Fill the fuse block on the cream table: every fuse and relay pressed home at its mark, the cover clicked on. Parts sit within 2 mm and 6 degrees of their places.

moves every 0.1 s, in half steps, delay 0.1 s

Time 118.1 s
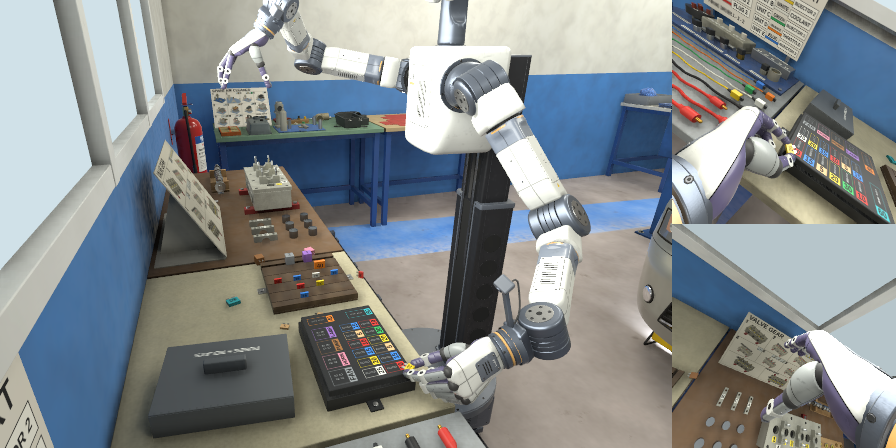C523 R445521548500600500402500482096t515488623i521606624m504606625r487607622l472604602e485505628 L537624393424547545550500586005t514467624i518439625m507456570r490460562l479460556e625586462

Lm500500497r500500497l500500498
hold
Lt504479493m500500497r500499497l500500498
L500492500499502498500
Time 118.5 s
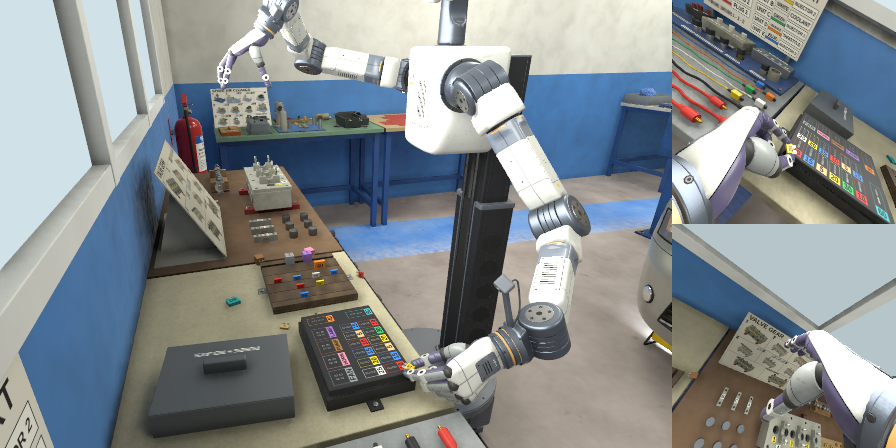C523 R445521548500600500402500482096t515488623i521606624m504606625r487607622l472604602e485505628 L537624393424547544550500586005t514467624i518439625m507456567r491460559l479460554e625586462

L500480500496504493500m500500497l500499498
L494470501488510483500
L485466505477520468500t505479493m500499498r499499499
L474470506469526458500
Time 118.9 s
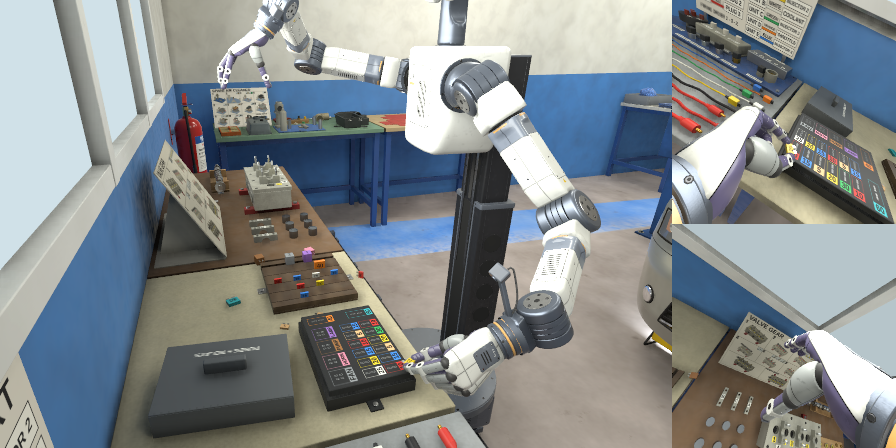C523 R445521548500600500402500482096t515488623i521606624m504606625r487607622l472604602e485505628 L536619394434560545557501582005t515467624i518439626m507456564r490459557l479459552e630579457

L469478509464528454500r499499499l500499499
L465484510459528455500
L464486512456528459500
L464488514456528461500
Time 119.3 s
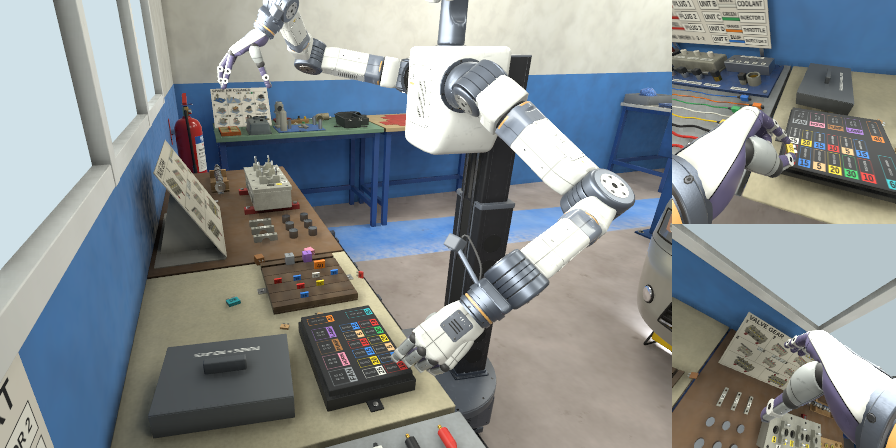C523 R445521548500600500402500482096t515488623i521606624m504606625r487607622l472604602e485505628 L530617395465588534572502569005t516467624i518439626m507455563r490458556l478458551e631564442

L464492514454526462500
L464494514451526466500
L466496514450526467500
L465496516449526471500
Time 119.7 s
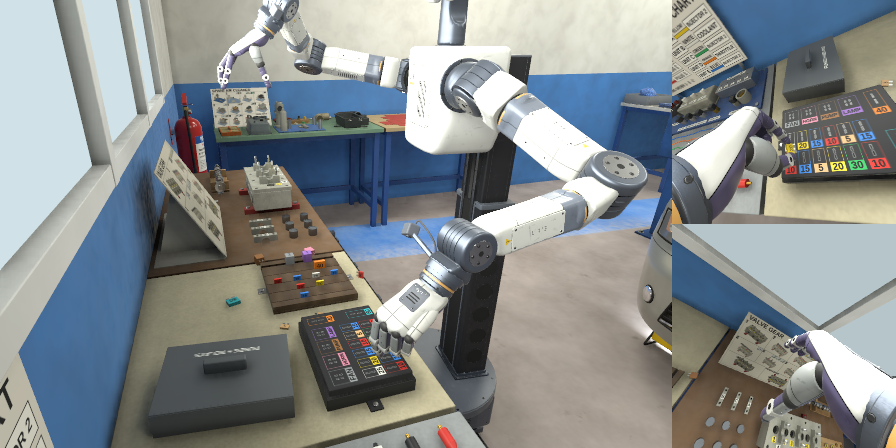C523 R445521548500600500402500482096t515488623i521606624m504606625r487607622l472604602e485505628 L524616397493600505585503553005t516467624i518439626m507455563r490458556l478458551e625555433

L467498517447526473500
L469502517446526475500e462490477
L468504515445526479500
L474508512454522485500
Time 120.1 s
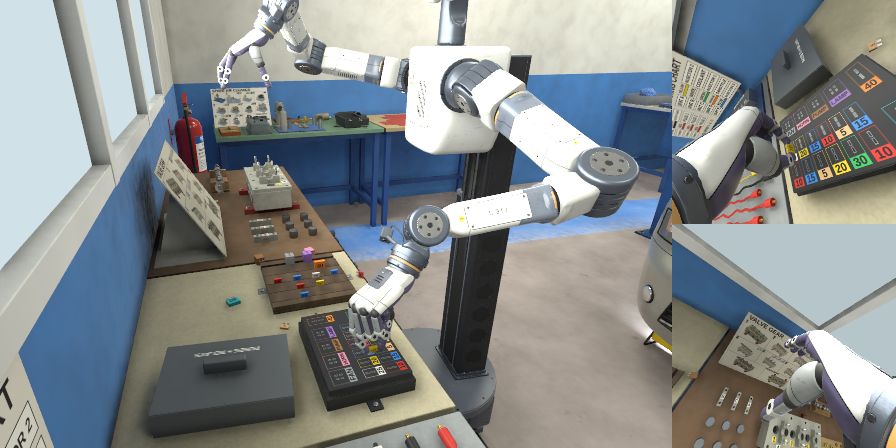C523 R445521548500600500402500482096t515488623i521606624m504606625r487607622l472604602e485505628 L518616399508594467594504535005t516467624i518439626m507455563r490458556l478458551e617553428

L486514507471512491500
L495516503488506497500t504479492r500499499
L500512500496502499500
hold
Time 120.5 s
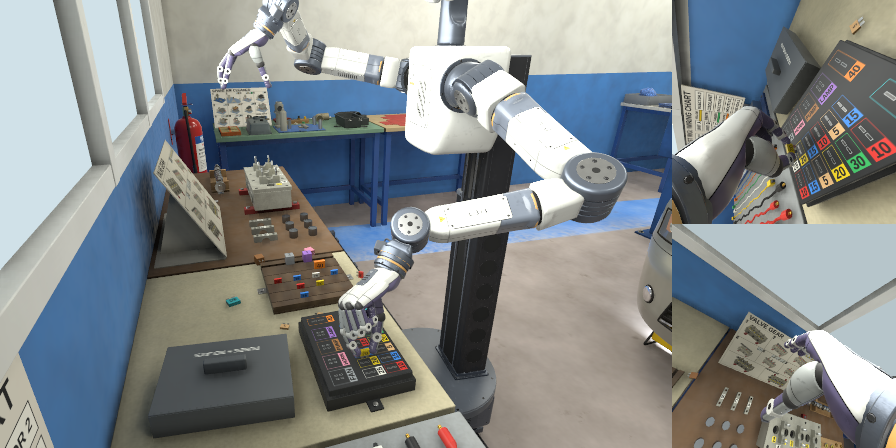C523 R445521548500600500402500482096t515488623i521606624m504606625r487607622l472604602e485505628 L516618400509588454596505529005t517467624i518439626m507455563r490457556l478458551e615556429

hold
hold
hold
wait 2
L500504500498500500500
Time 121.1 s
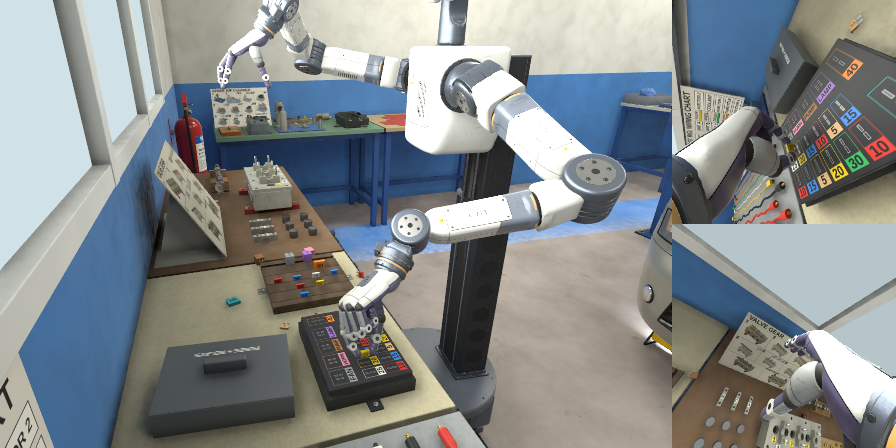C523 R445521548500600500402500482096t515488623i521606624m504606625r487607622l472604602e485505628 L516618400509588454596505529005t517467624i518439626m507455563r490457556l478458551e615556429

L500508498498500501500
L500508498
L500506498
L502506500
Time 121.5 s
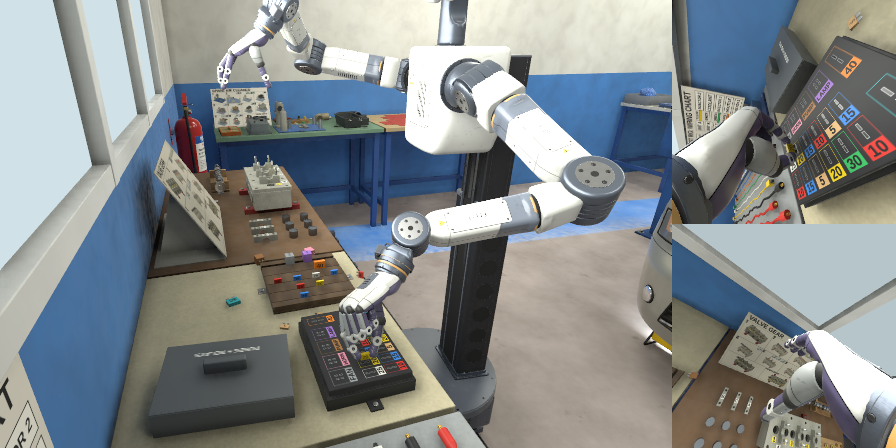C523 R445521548500600500402500482096t515488623i521606624m504606625r487607622l472604602e485505628 L516620400509588453596506529005t518467624i518439626m507455563r490457556l478458551e615557429

hold
hold
L500502500
hold
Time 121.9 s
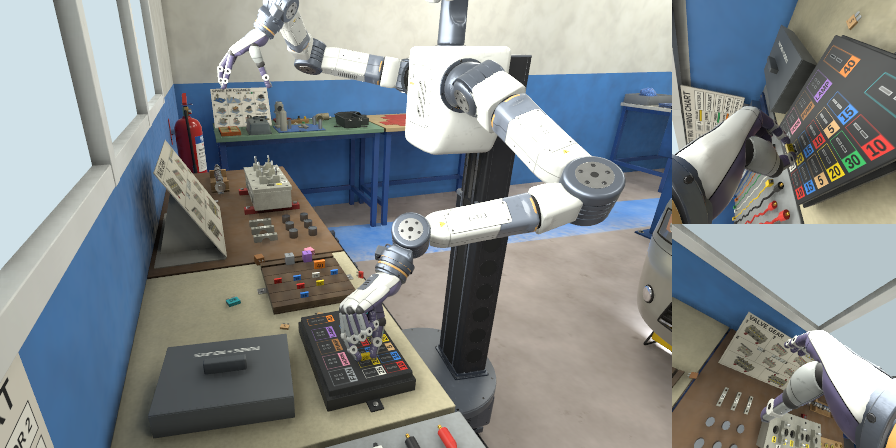C523 R445521548500600500402500482096t515488623i521606624m504606625r487607622l472604602e485505628 L516620400509588453596506529005t518467624i518439626m507455563r490457556l478458551e615557430

Lt504469486i504531485r500500501
L502502500500500502500t505460479i506539477
L502504500500500500500t505459477i507539476
L498506500501500494500t506458477i509539477r500499500
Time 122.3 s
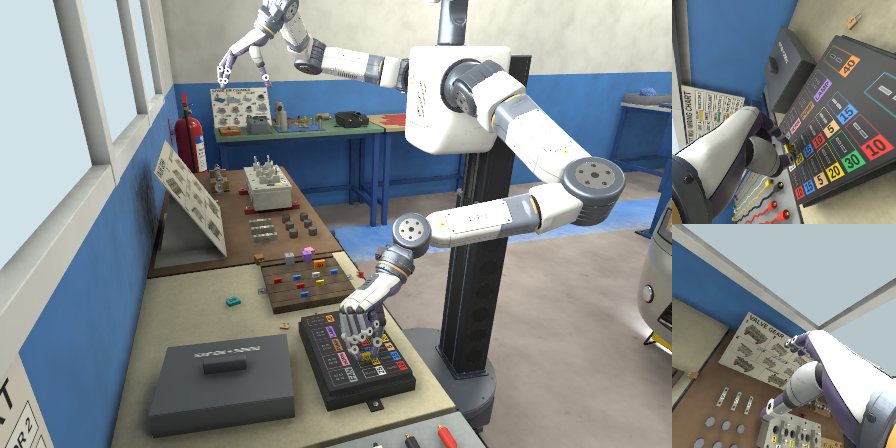C523 R445521548500600500402500482096t515488623i521606624m504606625r487607622l472604602e485505628 L516620400508588453596507529004t518466624i516439625m507455563r490457556l478458551e616558430

L497508497502500490500i509540476
hold
L504510499499500506500
L512510501494500523500
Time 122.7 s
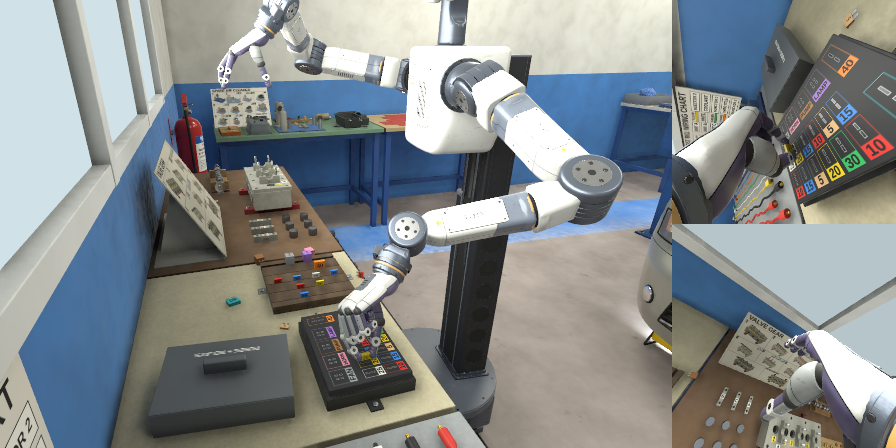C523 R445521548500600500402500482096t515488623i521606624m504606625r487607622l472604602e485505628 L516620400510588453596505529004t517466624i516439625m507455563r490457556l478458551e615557429

L516510502492500525500
L512510501494500515500t505460477r500500499
L500510500501500496500t505462479i510542475
L491510496508500477500e456464459
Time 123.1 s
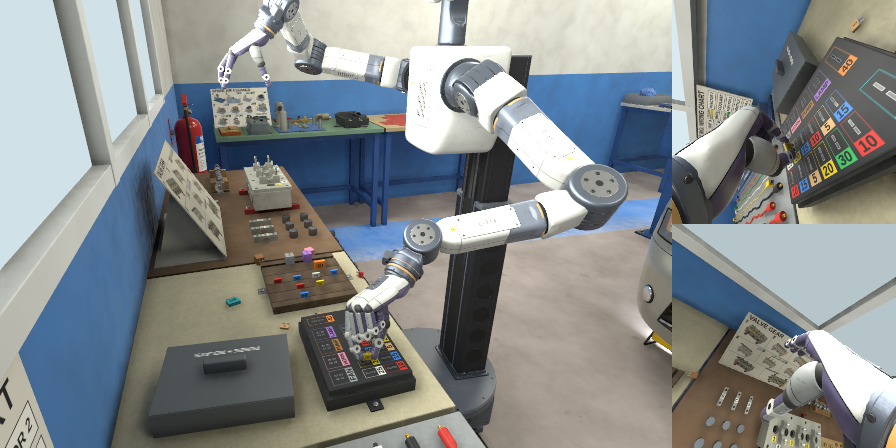C523 R445520548500600500402500482096t515488623i521606624m504606625r487607622l472604602e485505628 L517621400500587450595515528003t517464623i515437626m507455563r490457556l478458551e620562434

L489510493508498473500e450456453
L493510494506498483500e467474474
L502510499500500502500e505506505
L512512503495500521500
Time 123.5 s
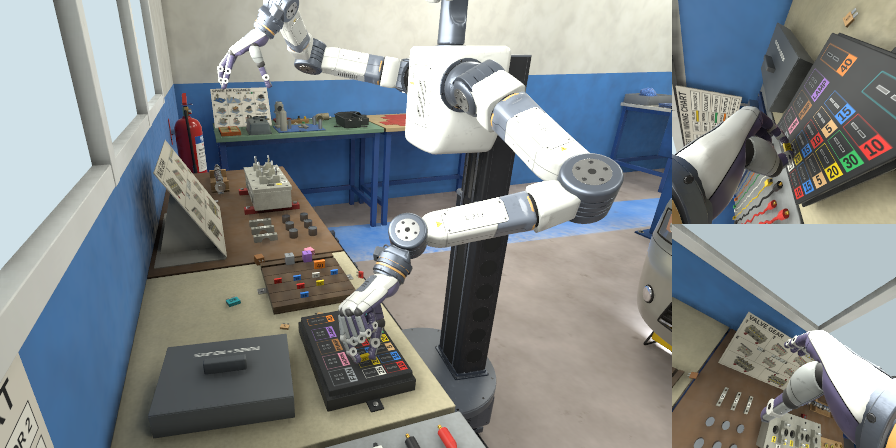C523 R445521548500600500402500482096t515488623i521606624m504606625r487607622l472604602e485505628 L516621400510587453596505529003t515464623i515437625m507455563r490457556l478458551e615556429

L516512502494500525500
Lt506464480i510544474
L500512498501500496500
L491512496507500479500
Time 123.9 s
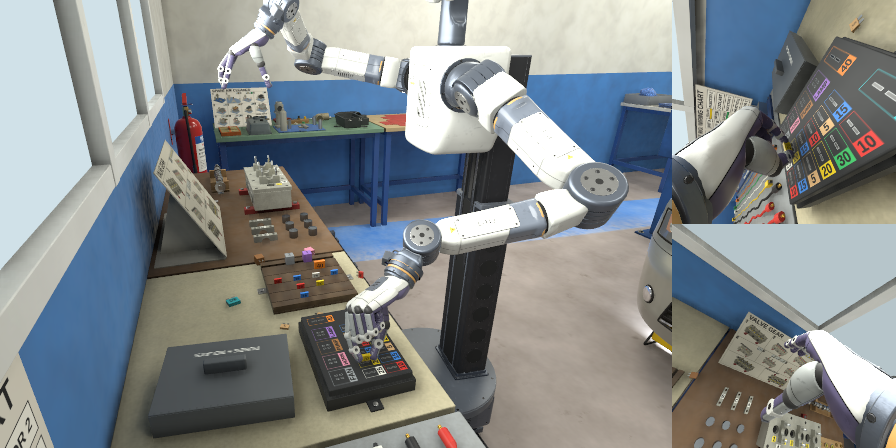C523 R445520549500600500402500482096t515488623i521606624m504606625r487607622l472604602e485505628 L517621400500587450595516528002t515463623i515436626m507455563r490457556l478458551e620561433

L491510494508498473500
hold
L502512499500500502500
L510512502495500521500
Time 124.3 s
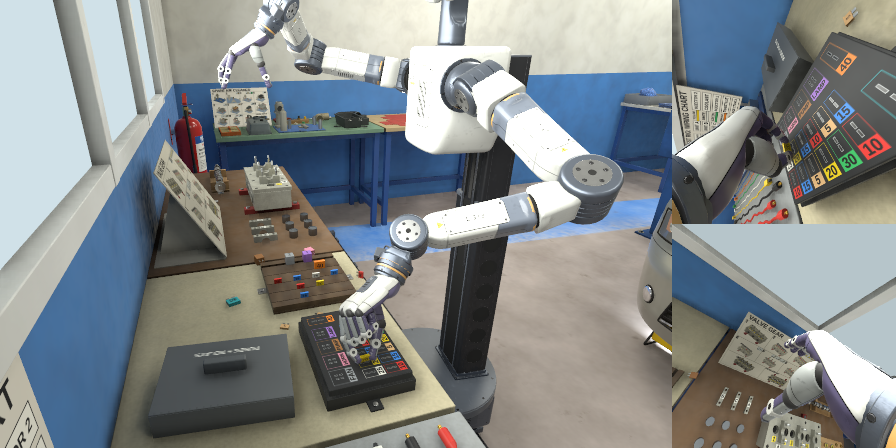C523 R445521548500600500402500482096t515488623i521606624m504606625r487607622l472604602e485505628 L516621400509587452596506529003t514464623i515437625m507455563r490457556l478458551e615557429

L514514503494500523500
L512514501497500514500
L503512497501500496500
L493512496507500479500
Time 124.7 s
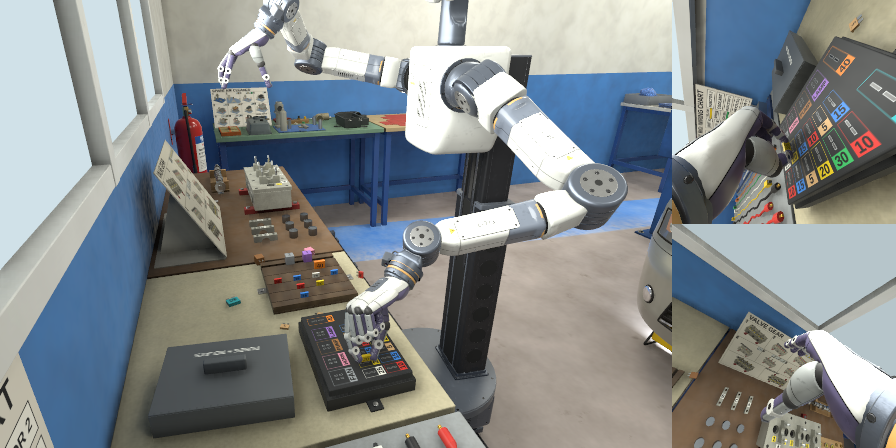C523 R445520549500600500402500482096t515488623i521606624m504606625r487607622l472604602e485505628 L517622400500587450595516528002t514463623i515436625m507455563r490457556l478458551e620561434

L491510494508500475500t507466482i510546473
L495510495504500484500
L501510496500500498500
L506510499498500510500e519512515
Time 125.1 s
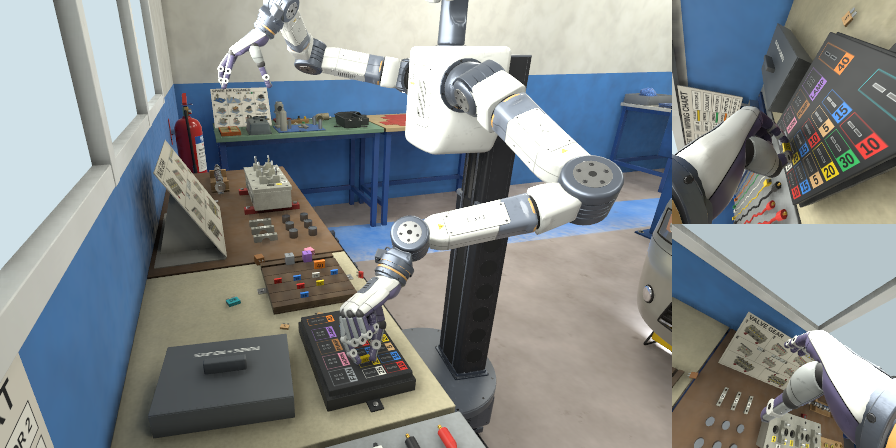C523 R445521549500600500402500482096t515488623i521606624m504606625r487607622l472604602e485505628 L516622400509587452596506529003t514463623i515436625m507455563r490457556l478458551e615557429

L506508499497500512500e521512515
L502502499499500504500
L501500496501500496500
hold
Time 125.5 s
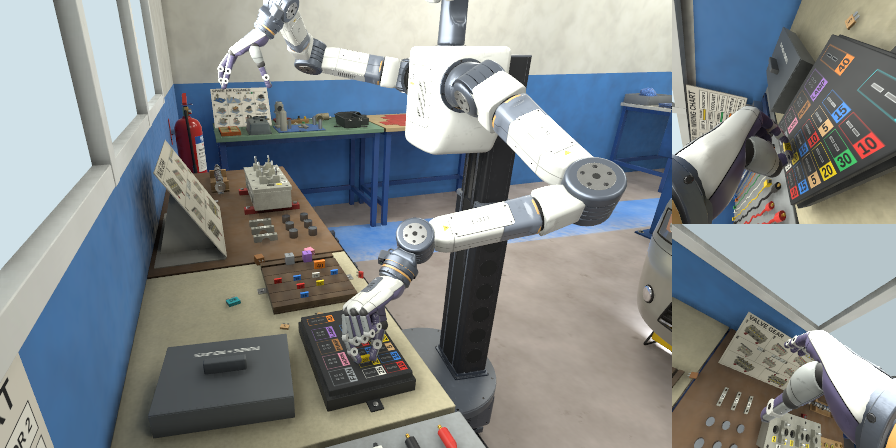C523 R445521548500600500402500482096t515488623i521606624m504606625r487607622l472604602e485505628 L517622400506587452595510528003t515463623i515436625m507455563r490457556l478458551e617558430

hold
L500502500
hold
hold
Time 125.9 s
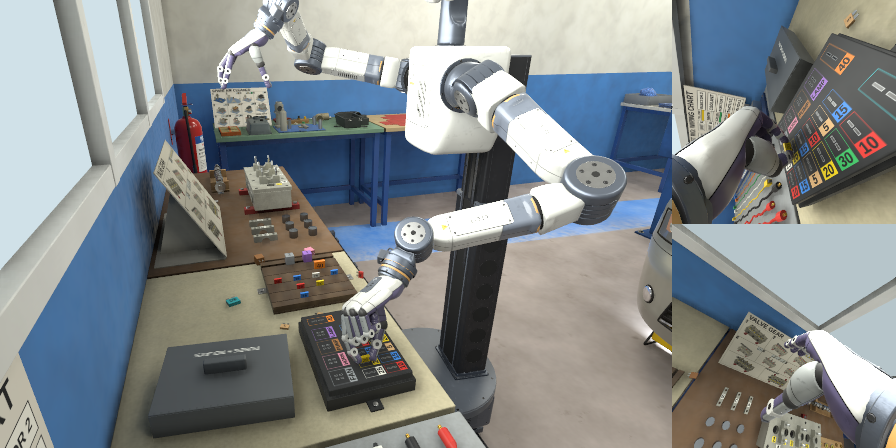C523 R445520548500600500402500482096t515488623i521606624m504606625r487607622l472604602e485505628 L517622400506587451596509528003t515463623i515436625m507455563r490457556l478458551e616557430

L497506497503500495500
L497510497505500489500
L497510497
L500510500500500498500
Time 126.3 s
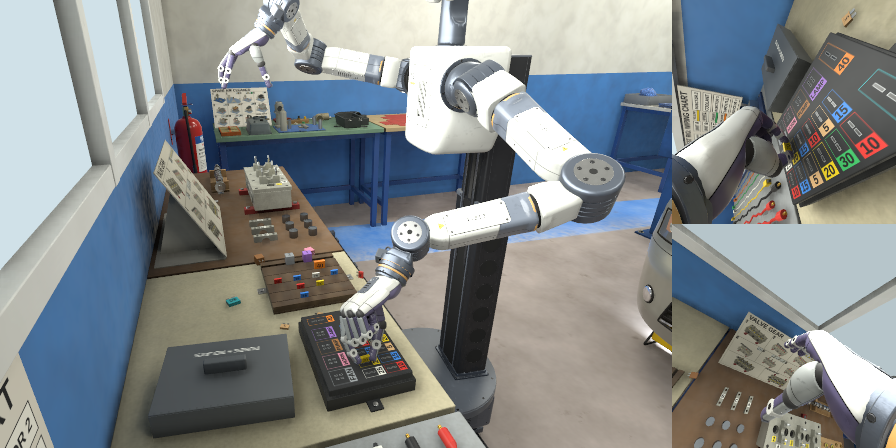C523 R445520549500600500402500482096t515488623i521606624m504606625r487607622l472604602e485505628 L516622400510588453596504528003t514463623i515437625m507455563r490457556l478458551e614555428

L506510501497500514500
L514512501494500525500
L514510501495500519500
L508510500
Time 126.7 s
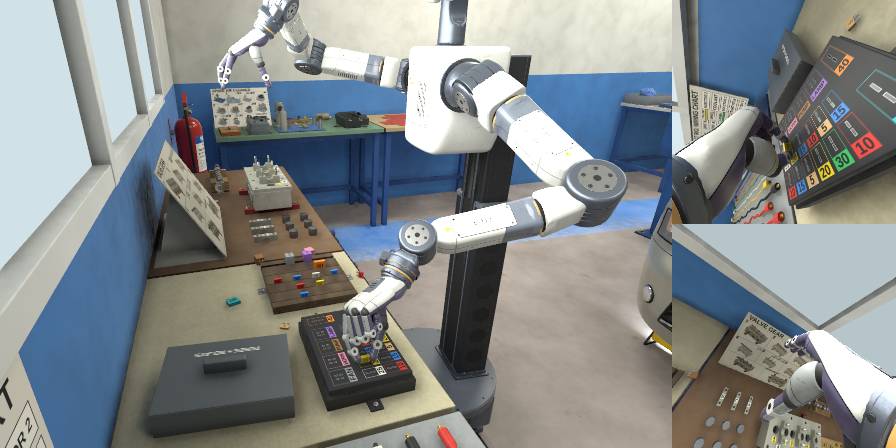C523 R445521549500600500402500482096t515488623i521606624m504606625r487607622l472604602e485505628 L517622400500587450595516528002t513461622i515435626m507455563r490457556l478458551e620561433

L495510497503500486500t509468483i511547472
L489510493508500473500
L491510494508500477500
L497510495504500493500
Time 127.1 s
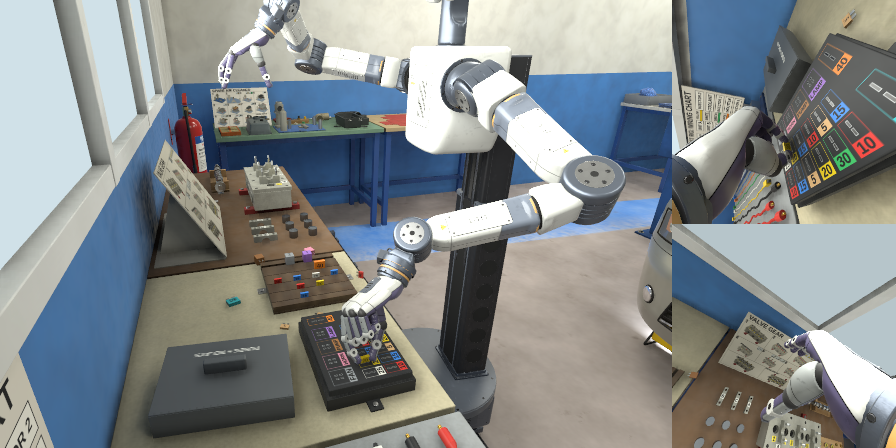C523 R445520549500600500402500482096t515488623i521606624m504606625r487607622l472604602e485505628 L516622400510588453596504528003t514463623i515436625m507455563r490457556l478458551e614556428

L504510499498500508500e512508509
L508510500496500516500t508465481i510545474
L504504499498500510500
L500500498500500500500
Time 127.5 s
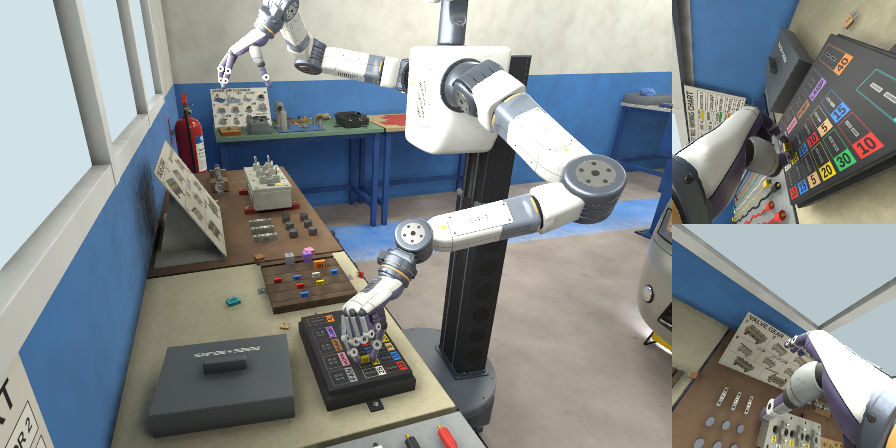C523 R445520548500600500402500482096t515488623i521606624m504606625r487607622l472604602e485505628 L517622400505587451595511528002t514462623i515435625m507455563r490457556l478458551e617557430

Lt509467483i511546473
hold
hold
L496504499503500495500
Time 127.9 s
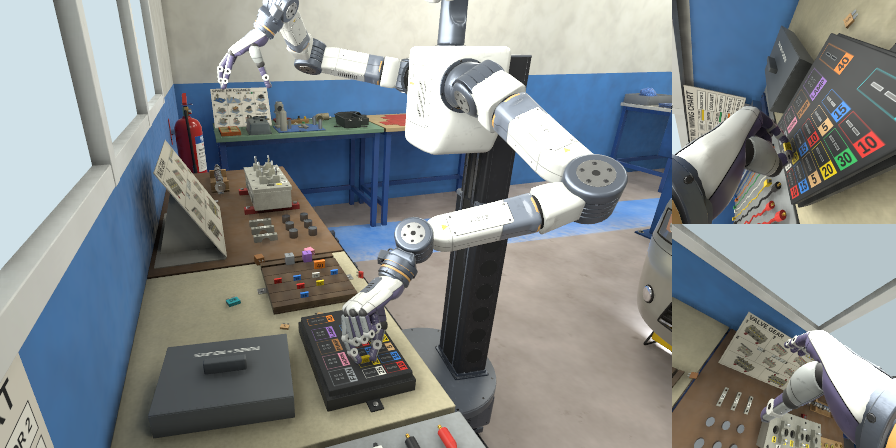C523 R445521548500600500402500482096t515488623i521606624m504606625r487607622l472604602e485505628 L517622400506587451595509528003t515463623i515436625m507455563r490457556l478458551e616556429

L495508497505500489500
L497508497502500490500
L499510498500500498500
L506510501497500514500
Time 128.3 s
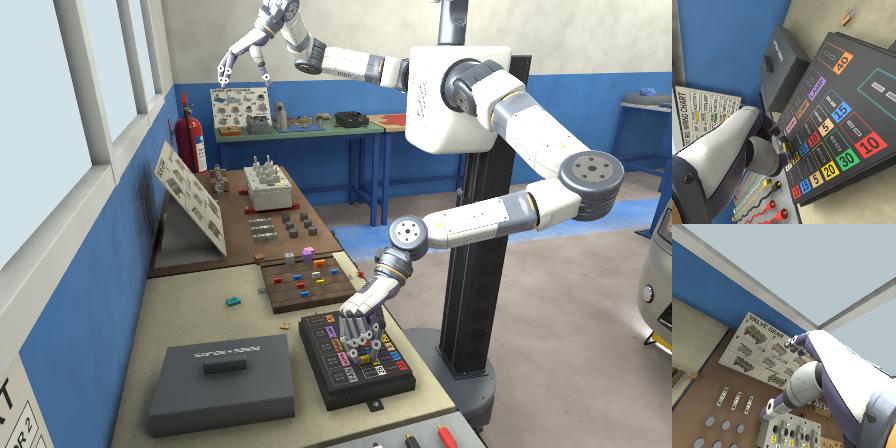C523 R445520549500600500402500482096t515488623i521606624m504606625r487607622l472604602e485505628 L516622400510587453596504528003t515464623i515437625m507455563r490457556l478458551e613555427

L514510503494500525500t508465481
L514510501495498521500
L508512500498498508500
L497512497505500489500t509468483
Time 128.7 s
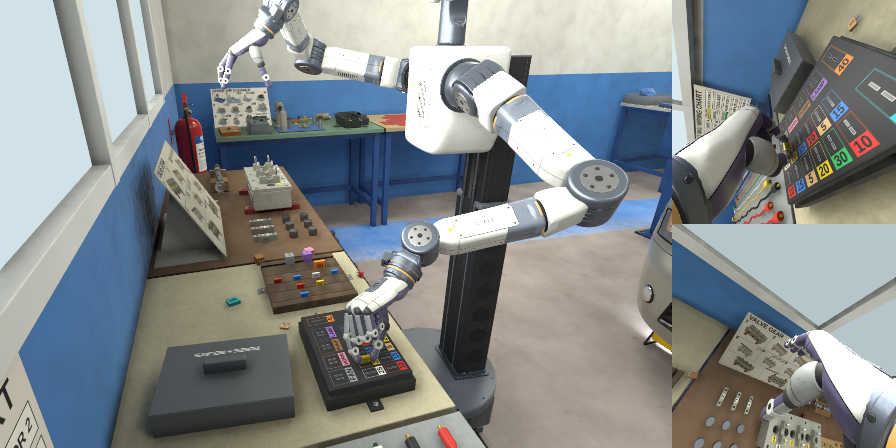C523 R445520548500600500402500482096t515488623i521606624m504606625r487607622l472604602e485505628 L517622400500586450594517528002t514462622i515435625m507455563r490457556l478458551e620560433

L489510493508500473500
L491510494508500477500e457462463
L497510495504500493500
L504510499498500508500
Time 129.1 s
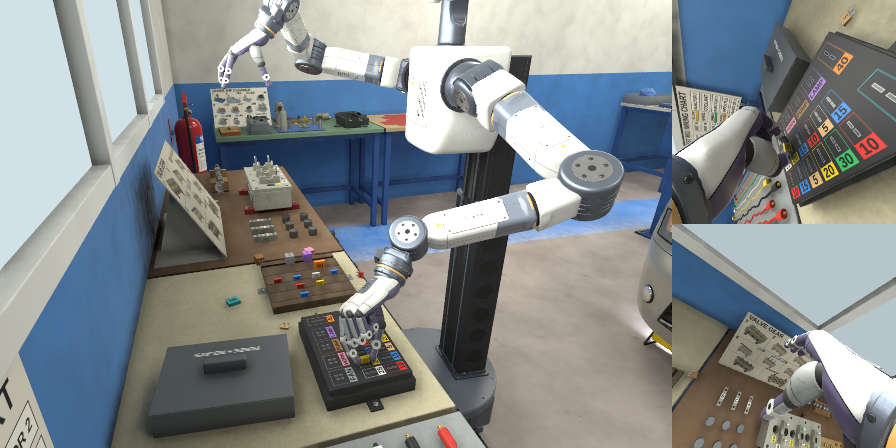C523 R445520548500600500402500482096t515488623i521606624m504606625r487607622l472604602e485505628 L516622400511588453596504529003t515464623i515437625m507455563r490457556l478458551e613554427

L508510500496500516500
L506504499
L500500498500500500500
L499500498
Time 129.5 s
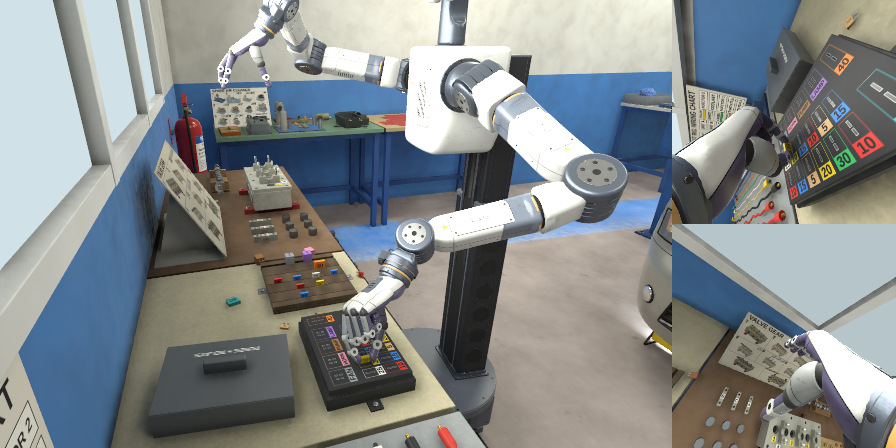C523 R445521548500600500402500482096t515488623i521606624m504606625r487607622l472604602e485505628 L517622400505587451595510528003t515463623i515436625m507455563r490457556l478458551e616556429

hold
hold
Lt506473488i508536482
Lt502491497i502513496
Lt500501500i500499500
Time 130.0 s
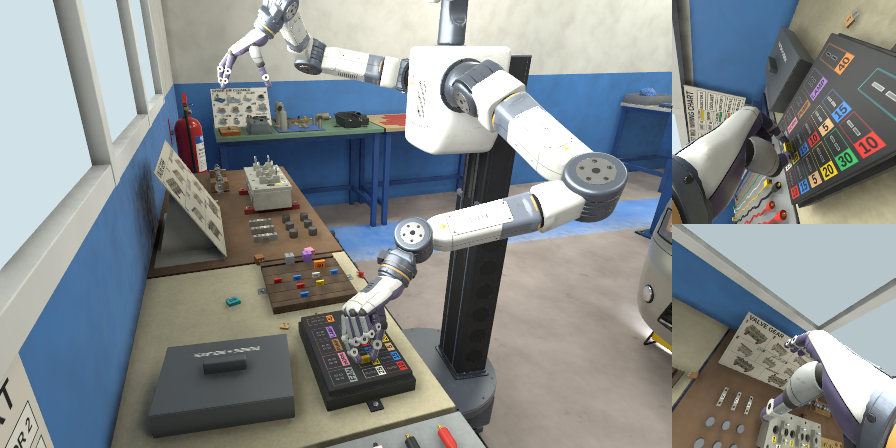C523 R445521548500600500402500482096t515488623i521606624m504606625r487607622l472604602e485505628 L516622400506587451595509528003t515464623i515437625m507455563r490457556l478458551e616555429

Lt500502500i500496500
Lt500503500i500496500
Li500498500
L500498500502500500500
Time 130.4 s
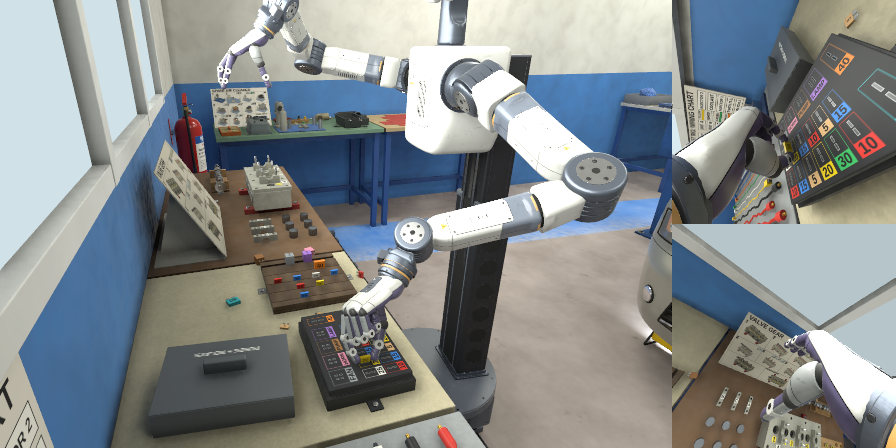C523 R445520548500600500402500482096t515488623i521606624m504606625r487607622l472604602e485505628 L517622400506587451595509528008t514466623i515432625m507455563r490457556l478458551e616555429

L500486500504500499500t501502500i500503500
L500472498508502500500t501503500m500500501r500500501
L503472495525502498500t500504500i500502500m500501505r500501502l500501501
L508478494544502498500t500504501m500501505r500502506l501502505
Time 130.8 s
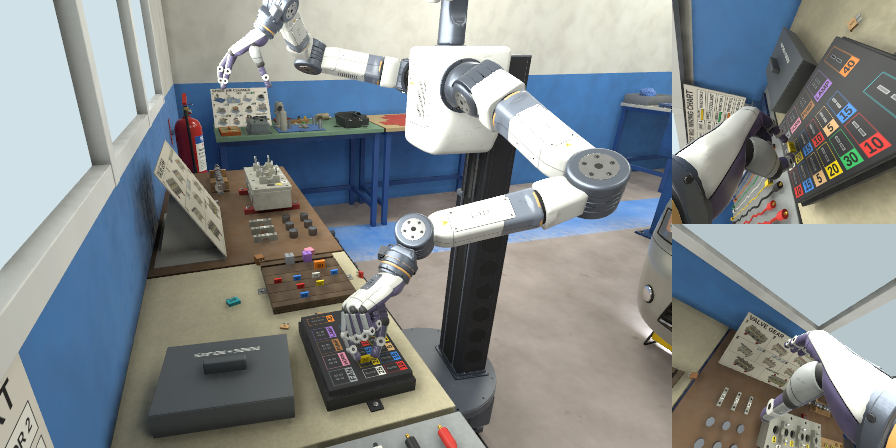C523 R445521548500600500402500482096t515488623i521606624m504606625r487607622l472604602e485505628 L517618400506589456596508528009t515469623i515435625m507455563r490457556l478458551e616549426

L510486492556502499500i500499500m500503505r500501504l500501504
L512494493558500499500m500502504l500501503e497458487
L510498492554498499500m500501504r500502504l500500502e495488495
L510504494548496499500e494510501
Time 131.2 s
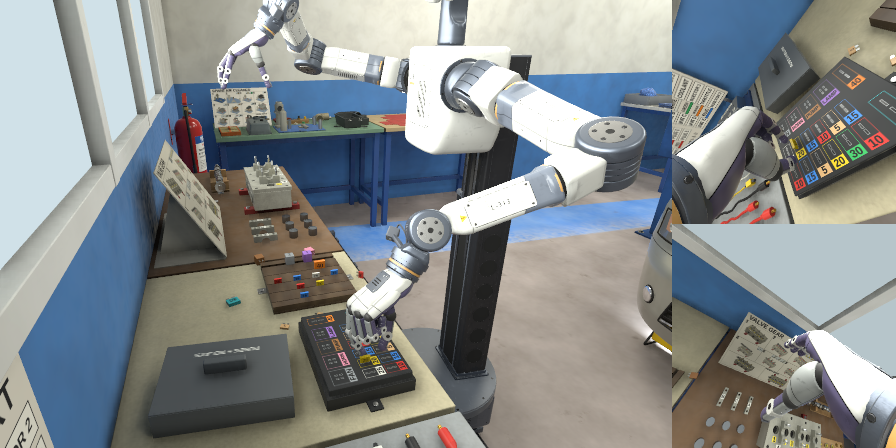C523 R445521548500600500402500482096t515488623i521606624m504606625r487607622l472604602e485505628 L519617400508599492596495528012t515472624i515434625m507458570r490458561l478460555e615539422

L504508499529498501500m499500502l501500502e494512501
L501512502m499499502r500500502e496508501
L500512502502500499500l500500502
L502512500r500499501
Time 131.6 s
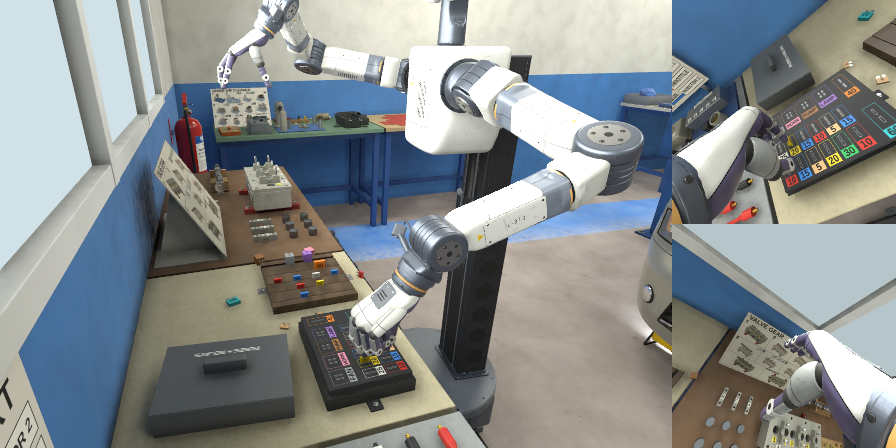C523 R445520548500600500402500482096t515488623i521606624m504606625r487607622l472604602e485505628 L520618400507599509596490528012t515472624i515434625m506458573r490461565l479460558e614540422

L504514499m500499501
L508516500
L504516499l501501501
L502516500i499498501
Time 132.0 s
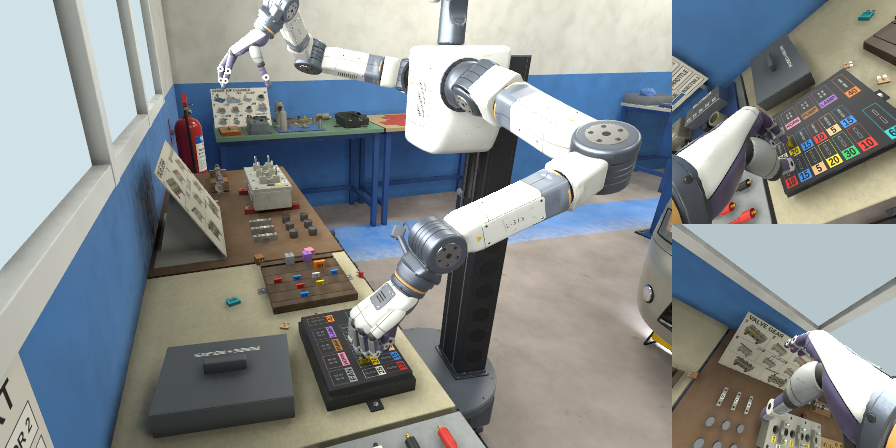C523 R445521549500600500402500482096t515488623i521606624m504606625r487607622l472604602e485505628 L520619400507599509596491528012t515472624i516435625m506457574r490460566l478460559e614540422

L504518501
L508520502
Li499495502
Li498494502
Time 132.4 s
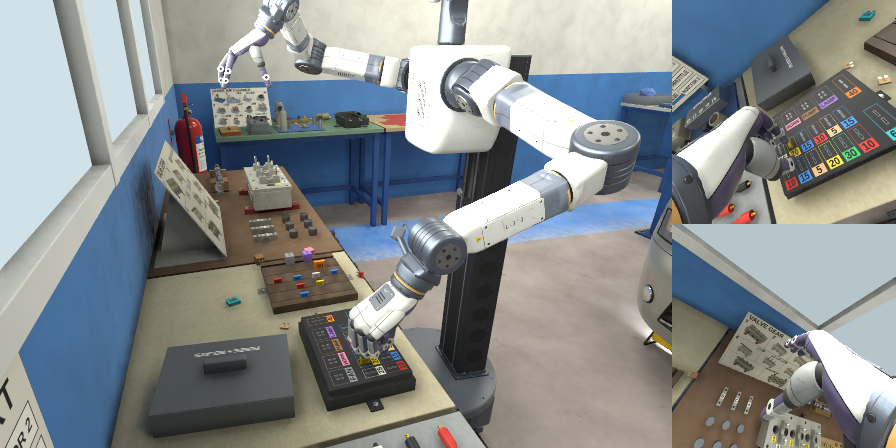C523 R445520549500600500402500482096t515488623i521606624m504606625r487607622l472604602e485505628 L519619400506599509596491528011t515472624i516437624m506457574r490460566l479461560e613541422

L508514500i498493502
L508508500
L506504501i499493501
L504498501i499493501
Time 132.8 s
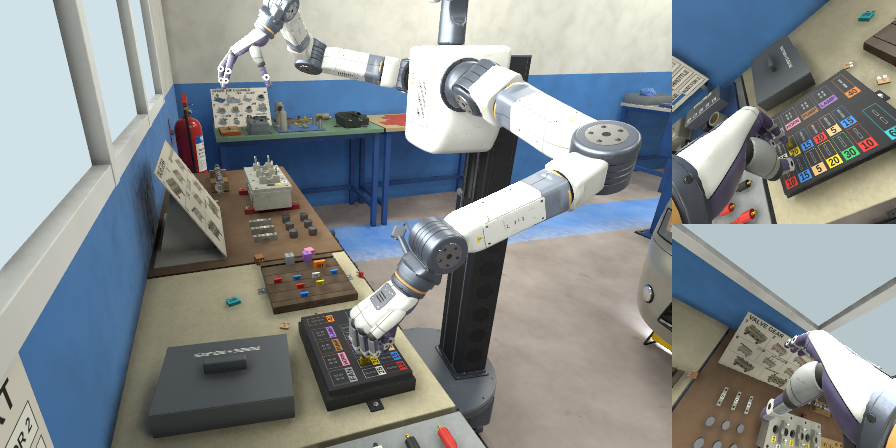C523 R445521549500600500402500482096t515488623i521606624m504606625r487607622l472604602e485505628 L520618400507599509596491528012t515472624i515435626m506457574r490460566l479461560e614541423

L502492500
L500486500
L500488500500500500500i500502499
Li501504499
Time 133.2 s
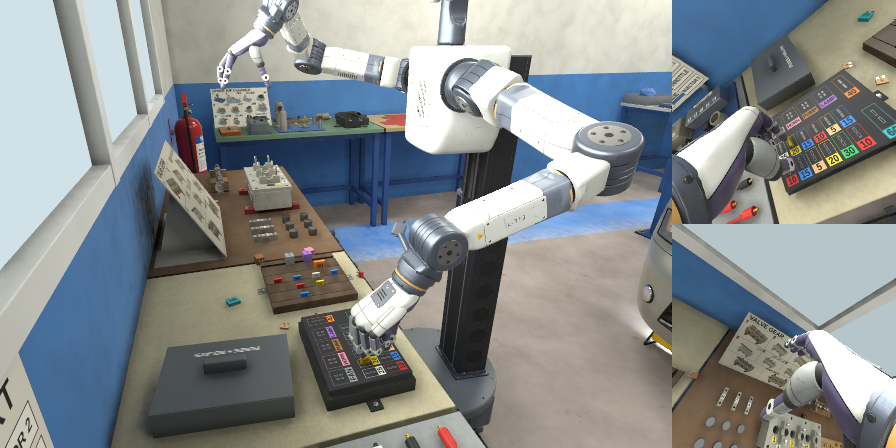C523 R445521548500600500402500482096t515488623i521606624m504606625r487607622l472604602e485505628 L520616400508599509596490528015t515472624i514429626m506456574r490460566l479461560e615541423

hold
L500500500i500502500
hold
L500492500t500501500i499500500
L500478502
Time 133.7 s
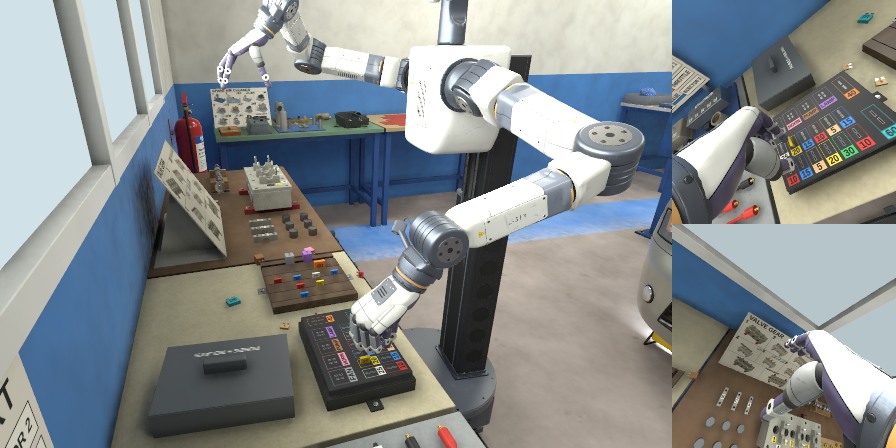C523 R445521548500600500402500482096t515488623i521606624m504606625r487607622l472604602e485505628 L520616400508599509596490528013t515472624i515433626m506456574r490460566l479461560e615541423

L500466502
L500464500
L500474500
L500488500
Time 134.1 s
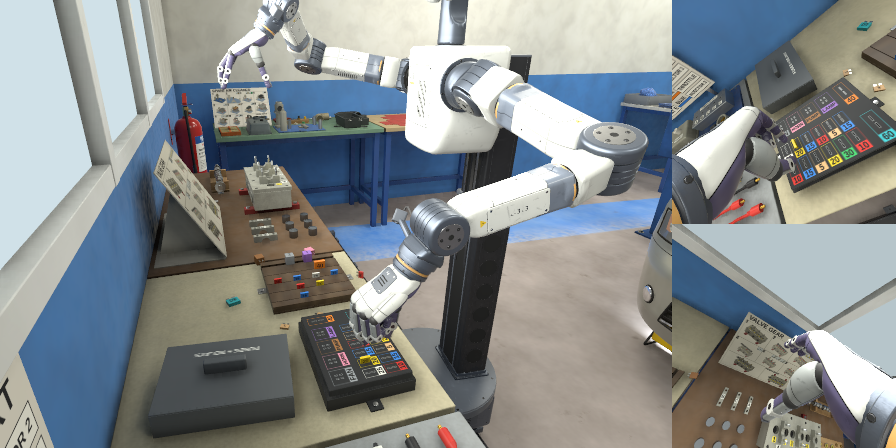C523 R445521548500600500402500482096t515488623i521606624m504606625r487607622l472604602e485505628 L520609400508599509596490528014t515473624i515433626m506456574r490460566l479461560e617541424

hold
hold
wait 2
L500502502
L499506504500502500500e501514504
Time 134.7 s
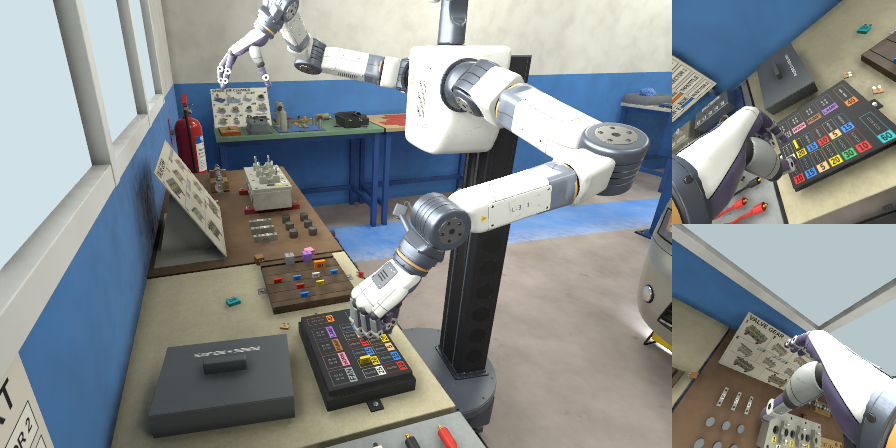C523 R445521548500600500402500482096t515488623i521606624m504606625r487607622l472604602e485505628 L520609400508599509596490528014t515473624i515433626m506456574r490460566l479461560e617541424

L499510506e502528509
L496514509500504500500e500534510
L490518514500506500500e495542513
L483520521500508500500e490550516
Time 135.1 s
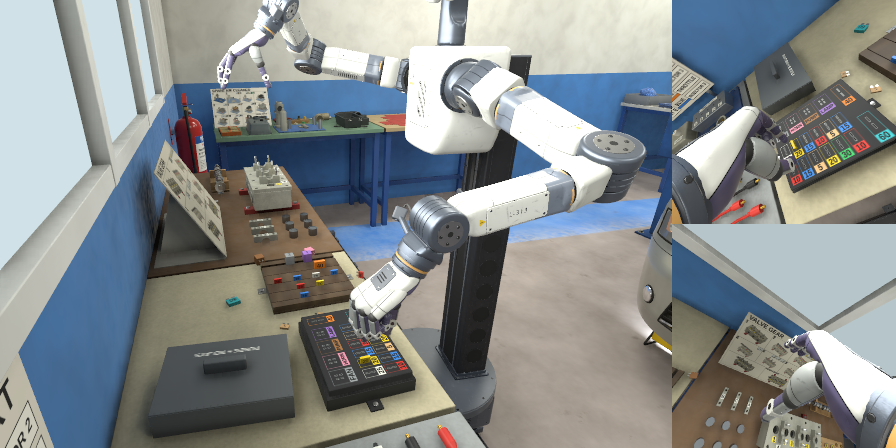C523 R445521548500600500402500482096t515488623i521606624m504606625r487607622l472604602e485505628 L520611401508599509596490526014t515473624i515433626m506456574r490460566l479461560e616548426

L475520527500508502500e483558519
L465520535500510502500e475562519
L455520543501514502500e466564521
L443516550501516504500e456564522
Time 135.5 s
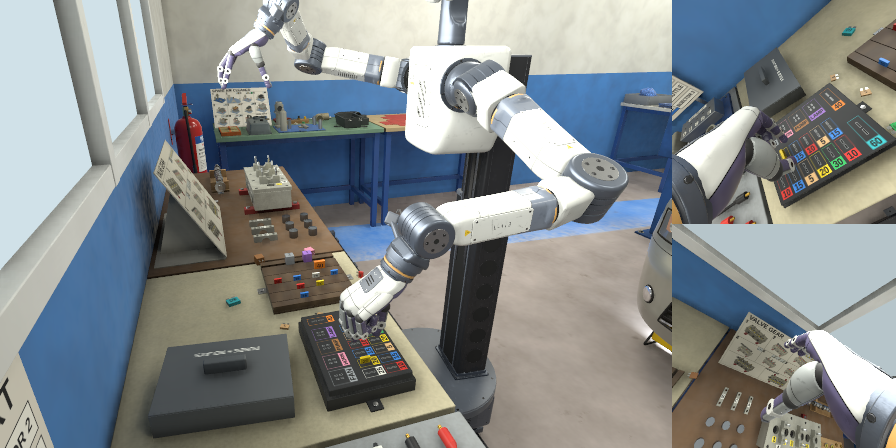C523 R445521548500600500402500482096t515488623i521606624m504606625r487607622l472604602e485505628 L514615408508599509598491519014t515473624i515433626m506456574r490460566l479461560e611560430

L433510556499518504500e447562522
L427502563497520503500e439556522
L422494566497522505500e433550523
L421486565496522507500e431544522
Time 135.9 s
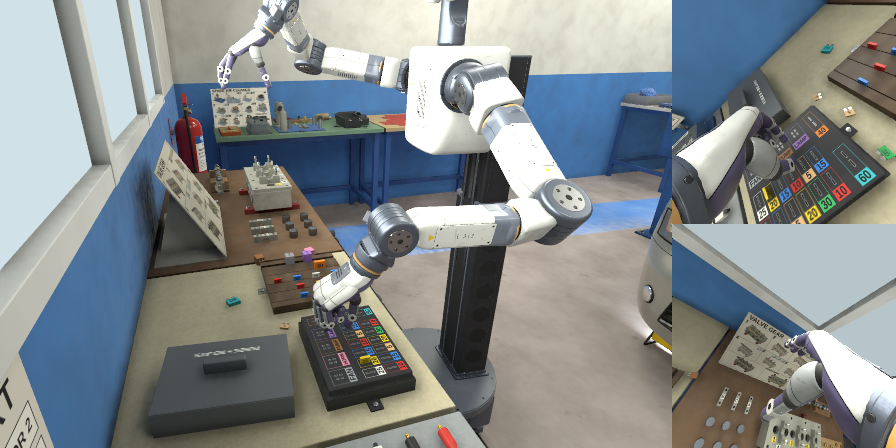C523 R445520548500600500402500482096t515488623i521606624m504606625r487607622l472604602e485505628 L500617420506600507600493506014t515473624i515433626m506456574r490460566l479461560e599572434

L421480561496520507500e429536520
L427476556496518507500e432528519
L436476551495518505500e440518517
L448476543495516505500e449514515
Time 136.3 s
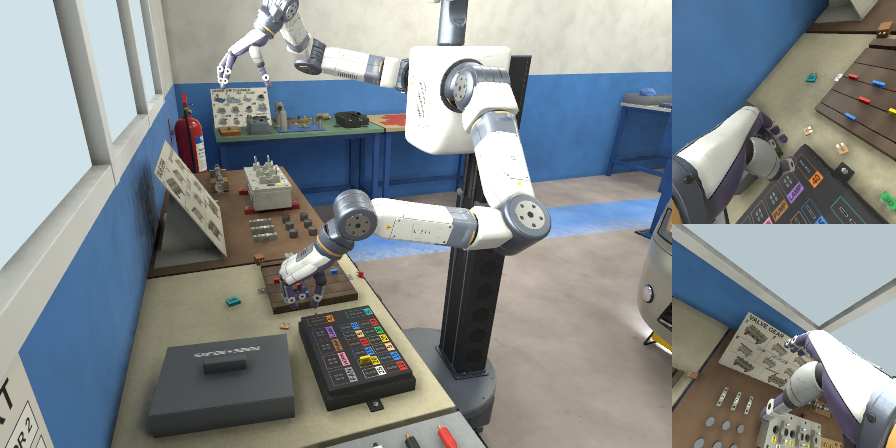C523 R445521548500600500402500482096t515488623i521606624m504606625r487607622l472604602e485505628 L484613432502600503600498492014t515473624i515433626m506456574r490460566l479461560e585578438

L461478534497512505500e460508511
L474484524497508503500e473506508
L485492513
hold
